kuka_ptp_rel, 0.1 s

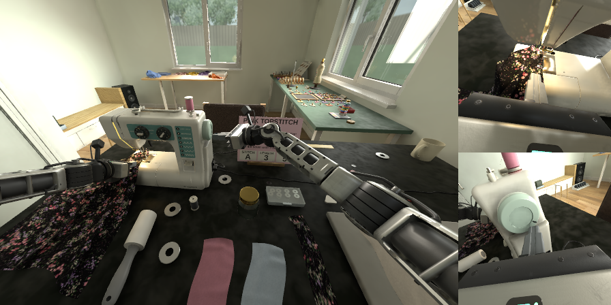R joints 67 7 -59 53 -69 39 -59, 633 108 200, 33 91 -25, 94 -34 0, 0. L joints 89 76 -117 94 11 -17 -97, 567 444 94, 87 0 -50, -3 -100 -5, 0. Torso joints 336. Base. Head 6 34. Camera 127 7 478, 82 8 -56, 10 -99 0

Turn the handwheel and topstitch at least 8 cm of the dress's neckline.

R: PTP_REL {A1 1.38, A2 -0.79, A3 0.43, A4 -2.04, A5 0.48, A6 1.04, A7 -0.41}
R: GRIP(0.3)
L: PTP_REL {A1 0.02, A2 -0.11, A3 -0.01, A4 -0.09, A5 0.06, A6 -0.01, A7 -0.02}
L: GRIP(0.2)
